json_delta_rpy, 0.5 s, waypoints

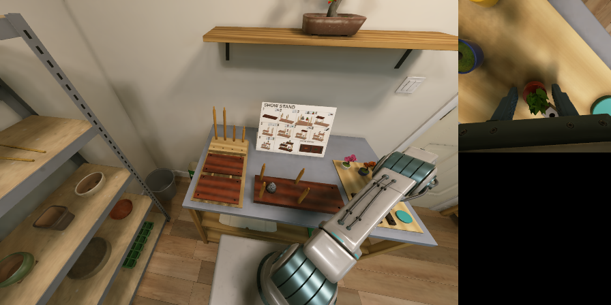R 511 -528 30, 3 -2 -100, -68 -73 0, 54. Base. Camera 3 162 721, 68 10 -73, 15 -99 0

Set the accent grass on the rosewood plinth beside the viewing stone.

{"arm": {"position": {"x": 0.2, "y": 0.1, "z": -7.6}, "rotation": {"roll": -0.1, "pitch": -0.1, "yaw": 0.0}, "grip": 0.32}}
